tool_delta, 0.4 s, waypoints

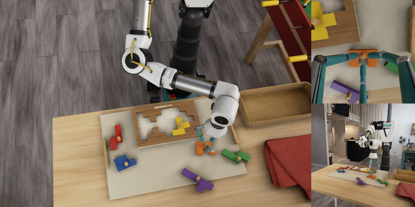R 252 1137 412, 0 100 0, 88 0 -48, 27, tips 0 -20 199, 17 10 199, -17 10 199. Base. Camera 1199, 3 89 46, 100 -3 0

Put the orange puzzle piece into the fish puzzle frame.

R500500524500500499497t500501501i500500500m501499500 B500500500
